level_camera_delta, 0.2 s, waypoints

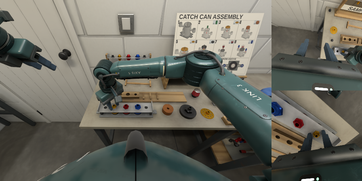R -110 411 297, 0 100 0, -68 0 -73, 31. L -347 209 332, 4 87 49, 100 1 -10, 50. Base. Head 0 46. Camera 472, 0 72 70, 100 0 0

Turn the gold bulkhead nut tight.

R501501500500502500469 L501500500 B499500500 E499500
